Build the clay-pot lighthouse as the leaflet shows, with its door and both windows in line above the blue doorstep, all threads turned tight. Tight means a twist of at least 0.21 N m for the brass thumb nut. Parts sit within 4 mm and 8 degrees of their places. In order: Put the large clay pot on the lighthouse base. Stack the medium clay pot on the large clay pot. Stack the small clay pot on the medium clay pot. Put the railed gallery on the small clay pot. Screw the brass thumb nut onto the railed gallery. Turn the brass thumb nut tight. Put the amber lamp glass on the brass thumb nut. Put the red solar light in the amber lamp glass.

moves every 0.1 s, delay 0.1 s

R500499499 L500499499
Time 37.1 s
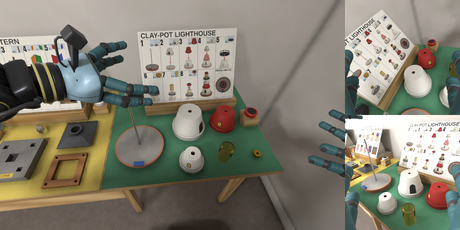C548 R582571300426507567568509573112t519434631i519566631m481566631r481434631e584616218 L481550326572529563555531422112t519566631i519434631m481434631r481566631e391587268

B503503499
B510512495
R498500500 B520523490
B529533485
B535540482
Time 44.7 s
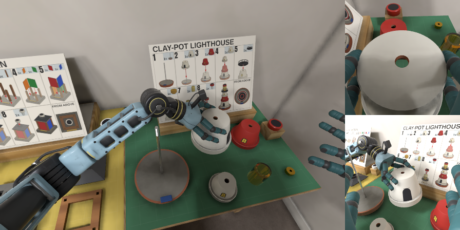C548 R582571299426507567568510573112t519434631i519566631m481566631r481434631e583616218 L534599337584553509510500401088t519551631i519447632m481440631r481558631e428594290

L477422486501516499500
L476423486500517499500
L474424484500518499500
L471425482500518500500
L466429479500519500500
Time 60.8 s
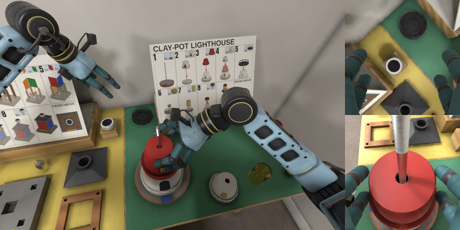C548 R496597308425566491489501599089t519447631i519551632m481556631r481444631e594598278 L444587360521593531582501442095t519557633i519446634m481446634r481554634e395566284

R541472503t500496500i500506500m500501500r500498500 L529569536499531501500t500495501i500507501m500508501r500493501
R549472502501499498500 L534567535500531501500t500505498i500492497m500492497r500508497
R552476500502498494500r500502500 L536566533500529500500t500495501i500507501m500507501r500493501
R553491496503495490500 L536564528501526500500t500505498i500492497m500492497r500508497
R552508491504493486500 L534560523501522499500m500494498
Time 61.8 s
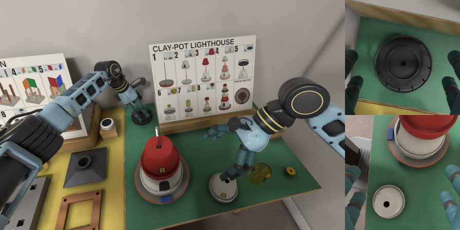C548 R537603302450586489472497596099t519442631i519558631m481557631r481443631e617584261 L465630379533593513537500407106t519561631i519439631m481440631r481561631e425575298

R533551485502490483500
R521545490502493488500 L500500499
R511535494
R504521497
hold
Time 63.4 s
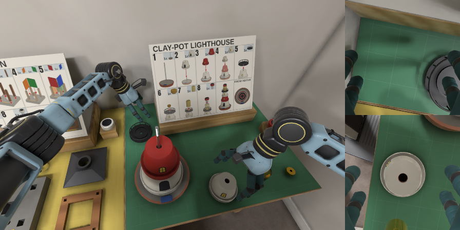C548 R546621299466593487463499593099t519443631i519557631m481557631r481443631e621582255 L465631380533593514538500407106t519561631i519439631m481440631r481561631e425575298

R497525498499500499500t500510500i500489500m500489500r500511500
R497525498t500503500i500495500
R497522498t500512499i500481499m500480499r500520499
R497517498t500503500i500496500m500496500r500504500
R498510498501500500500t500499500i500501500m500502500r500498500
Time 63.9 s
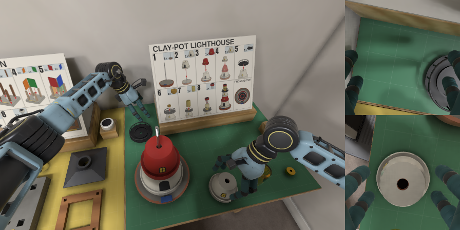C548 R545630298466593486463501593065t519459631i519540632m481539631r481461631e619585254 L465631380533593514538500407106t519561631i519439631m481440631r481561631e425575298

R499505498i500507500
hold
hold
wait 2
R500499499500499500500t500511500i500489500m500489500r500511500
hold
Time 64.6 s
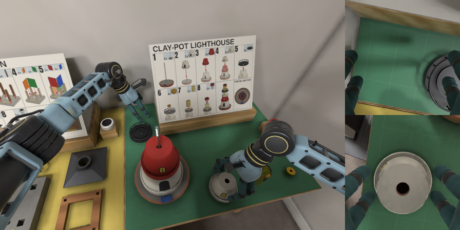C548 R545633298466593486463500593073t519455631i519544632m481544631r481456631e619586254 L465631380533593514538500407106t519561631i519439631m481440631r481561631e425575298

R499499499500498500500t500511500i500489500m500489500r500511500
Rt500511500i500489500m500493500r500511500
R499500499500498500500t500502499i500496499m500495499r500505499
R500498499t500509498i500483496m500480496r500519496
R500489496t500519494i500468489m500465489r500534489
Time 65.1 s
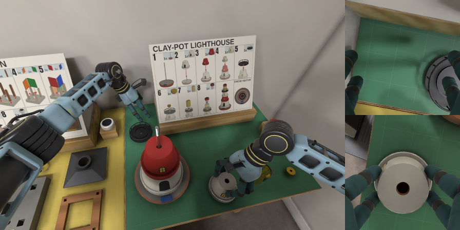C548 R544632298466593485461500592050t519468631i519534632m481537632r481464632e619586254 L465631380533593514538500407106t519561631i519439631m481440631r481561631e425575298

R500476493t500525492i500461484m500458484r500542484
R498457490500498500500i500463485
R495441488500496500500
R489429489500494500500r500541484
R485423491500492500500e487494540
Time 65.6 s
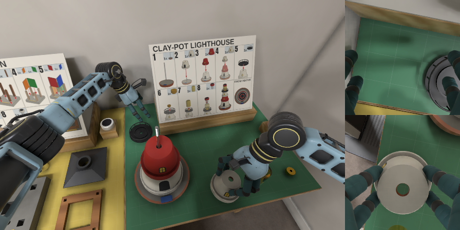C548 R544618295467593485458500591044t519470630i519531631m481535631r481466631e620582257 L465631380533593514538500407106t519561631i519439631m481440631r481561631e425575298

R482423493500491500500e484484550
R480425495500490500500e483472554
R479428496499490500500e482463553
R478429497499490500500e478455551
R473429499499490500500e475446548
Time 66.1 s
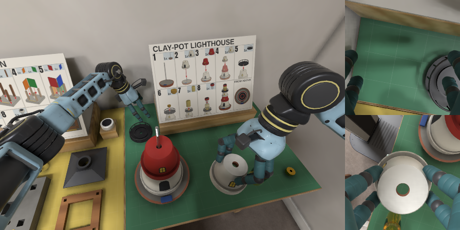C548 R536587293469593481447500585044t519470630i519531631m481535631r481466631e613571278 L465631379533593514538500407106t519561631i519439631m481440631r481561631e425575298

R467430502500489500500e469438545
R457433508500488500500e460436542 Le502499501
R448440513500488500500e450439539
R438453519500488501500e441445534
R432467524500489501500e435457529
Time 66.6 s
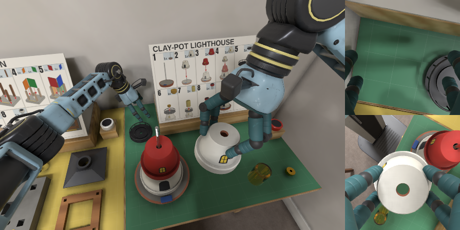C548 R520560296474593475434501575044t519470630i519531631m481535631r481466631e595546296 L465631379533593514538500407106t519561631i519439631m481440631r481561631e425575298

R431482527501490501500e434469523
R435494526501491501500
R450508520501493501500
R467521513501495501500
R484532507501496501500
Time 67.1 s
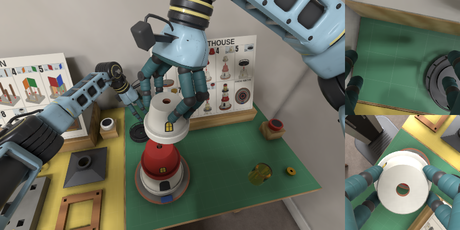C548 R496555306478593471424502565044t519470630i519531631m481535631r481466631e573539303 L466631379533593514538500407106t519561631i519439631m481440631r481561631e426575298

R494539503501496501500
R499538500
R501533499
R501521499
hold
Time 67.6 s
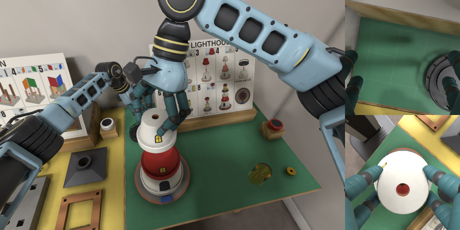C548 R493570308478593471421501562044t519470630i519531631m481535631r481466631e573547304 L465630379533593514538500407106t519561631i519439631m481440631r481561631e425575298

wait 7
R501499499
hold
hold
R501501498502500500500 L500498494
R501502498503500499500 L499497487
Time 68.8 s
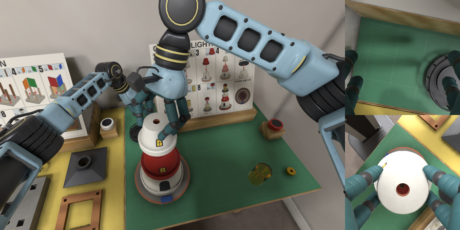C548 R493572308478593471421501562044t519470630i519531631m481535631r481466631e574547304 L465630379533593514538500407106t519561631i519439631m481440631r481561631e425575298

R501505498503500499500 L497495475
R500507498503500499500 L496493464
R500513499502500499500 L494491452
R501517499 L494489442499500500500
R501519499e503507500 L493488436
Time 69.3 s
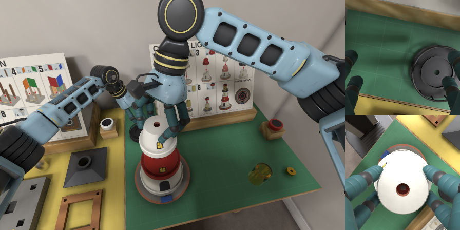C548 R493575308479594474421499562044t519470630i519531631m481535631r481466631e575548304 L464628367533593515538501408106t519561631i519439631m481440631r481561631e408579289

R501519499e503507500 L494488435
R501517499e502506500 L496489444498501500500
R501513499 L499491457
R501508499 L504495480
L508498501
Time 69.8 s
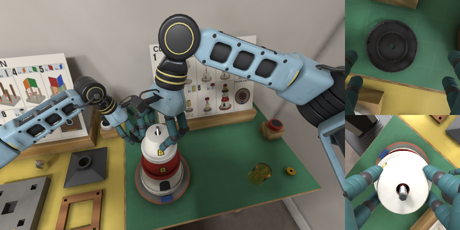C548 R493583308480595474421500562044t519470630i519531631m481535631r481466631e576551305 L462624345532594514538501407106t519561631i519439631m481440631r481561631e395579279

R501501499t499522493i501463485m501459484r501541483 L512505521
L514511532
L512517529
L508518521
L504514510
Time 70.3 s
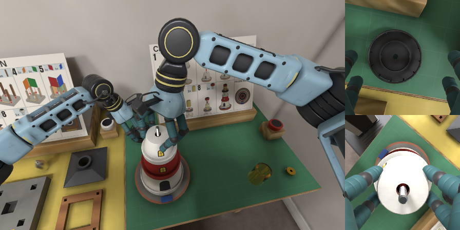C548 R493583308480595474421500562044t519470630i519531631m481535631r481466631e576551305 L466628353533594512537499407106t519561631i519439631m481440631r481561631e404581285

hold
hold
hold
hold
hold
hold
